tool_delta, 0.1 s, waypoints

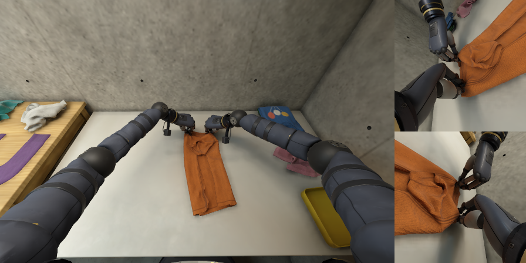R 77 618 535, 4 96 28, -92 -7 40, 0, tips 14 49 124, 24 58 127, 4 46 125, -12 47 121, -27 49 109. L -46 617 536, 4 98 18, -98 7 -17, 0, tips 13 -42 125, 23 -52 126, 6 -48 126, -13 -46 122, -27 -49 109. Base. Head 0 49. Camera 646, 0 75 66, 100 0 0

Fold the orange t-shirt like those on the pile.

R500500500500500498501t505535480i495475489m501491495r500500500l500500500 L500500500500500500500t507462479i496523489m499511494r500500500l500499500 B500500500 E501500
